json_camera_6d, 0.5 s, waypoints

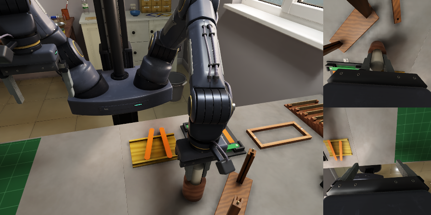R -294 -32 499, -1 79 61, -97 14 -19, 110. L 91 174 520, -1 79 61, -97 14 -19, 31. Base. Camera 547, 1 -79 -61
{"right": {"position": [-0.294, -0.032, 0.499], "rotation": [0.241, 0.597, -0.765, -0.970, 0.144, -0.194], "gripper": 0.110}, "left": {"position": [0.091, 0.174, 0.520], "rotation": [0.239, 0.597, -0.766, -0.971, 0.140, -0.194], "gripper": 0.031}, "base": [0.000, 0.000, 0.000]}

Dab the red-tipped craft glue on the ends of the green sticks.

{"right": {"position": [-0.293, -0.032, 0.499], "rotation": [0.241, 0.597, -0.765, -0.970, 0.143, -0.194], "gripper": 0.110}, "left": {"position": [0.091, 0.174, 0.520], "rotation": [0.237, 0.596, -0.767, -0.972, 0.141, -0.190], "gripper": 0.042}, "base": [0.000, 0.000, 0.000]}
